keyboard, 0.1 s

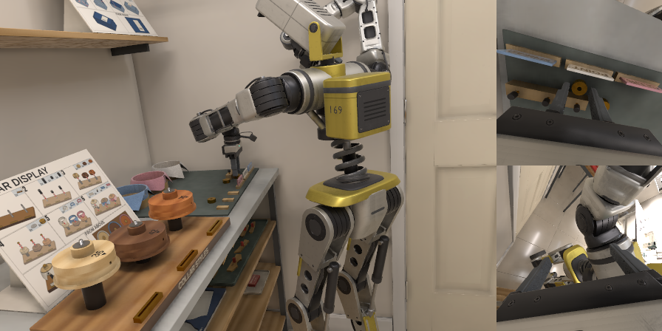R 286 74 1394, 61 64 -46, 24 -70 -67, 110. L -97 431 1541, 0 100 0, -19 0 -98, 37. Base. Camera 467, -3 26 97, 99 11 0

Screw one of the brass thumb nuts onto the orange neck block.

L> f2
